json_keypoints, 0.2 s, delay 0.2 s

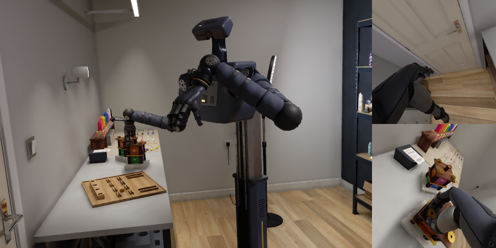R 228 -758 179, 0 -1 -100, -35 -94 1, 17, tips 15 31 124, 24 64 125, 6 63 125, -10 42 56, -22 41 51. L 457 320 435, 0 0 -100, -100 0 0, 96, tips 15 12 123, 21 -106 124, 4 -106 125, -13 -107 122, -28 -104 102. Base. Camera 1070 1307 625, -52 -84 -16, -84 54 -6
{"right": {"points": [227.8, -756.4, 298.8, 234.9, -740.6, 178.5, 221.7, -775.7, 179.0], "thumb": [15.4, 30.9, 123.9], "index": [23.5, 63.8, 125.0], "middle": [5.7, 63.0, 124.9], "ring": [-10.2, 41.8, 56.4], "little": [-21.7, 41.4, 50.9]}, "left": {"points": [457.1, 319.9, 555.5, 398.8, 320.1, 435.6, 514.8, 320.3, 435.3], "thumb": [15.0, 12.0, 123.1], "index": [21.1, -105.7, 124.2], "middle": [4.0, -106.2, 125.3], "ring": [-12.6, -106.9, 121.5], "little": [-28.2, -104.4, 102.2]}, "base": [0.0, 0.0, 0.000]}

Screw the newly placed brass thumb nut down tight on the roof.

{"right": {"points": [231.2, -756.1, 298.5, 238.5, -750.6, 178.3, 220.7, -764.2, 178.7], "thumb": [16.7, 41.1, 121.0], "index": [22.6, 58.9, 123.3], "middle": [6.5, 58.0, 123.3], "ring": [-10.1, 43.3, 55.6], "little": [-21.3, 41.4, 50.6]}, "left": {"points": [457.3, 319.3, 555.5, 398.9, 319.4, 435.8, 514.8, 319.6, 435.3]}}
